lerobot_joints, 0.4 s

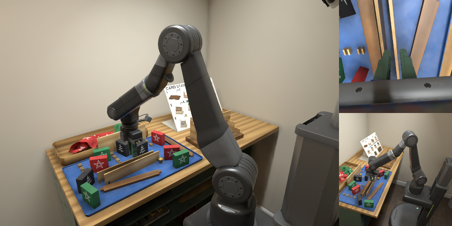R joints -24 32 93 0 55 112, 503 127 104, 0 0 -100, -100 -3 0, 15. Torso joints 403. Base. Camera -268 495 618, 75 -56 -36, -60 -80 -2
{"j1.pos": -24.2, "j2.pos": 32.1, "j3.pos": 92.6, "j4.pos": -0.1, "j5.pos": 55.1, "j6.pos": 112.5, "grip.pos": 14, "t1.pos": 403.2, "forward.pos": 0.0, "left.pos": 0.0, "turn_left.pos": 0.0}

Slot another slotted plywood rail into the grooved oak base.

{"j1.pos": -24.2, "j2.pos": 32.8, "j3.pos": 92.8, "j4.pos": -0.1, "j5.pos": 54.2, "j6.pos": 112.5, "grip.pos": 14, "t1.pos": 403.2, "forward.pos": -0.1, "left.pos": 0.1, "turn_left.pos": 0.0}
